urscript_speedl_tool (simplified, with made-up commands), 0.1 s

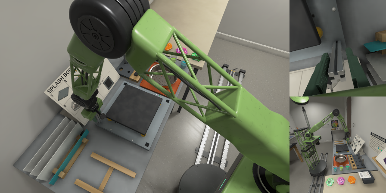R -250 855 398, 0 100 0, -43 0 -90, 34. Base. Camera 938, 1 84 54, 100 -2 0

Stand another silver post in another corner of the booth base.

speedl(in_tool([-0.003, -0.001, -0.168, 0.00, 0.00, 0.00]), a=5)
rq_move(171)
set_base([0.000, 0.000, 0.00])
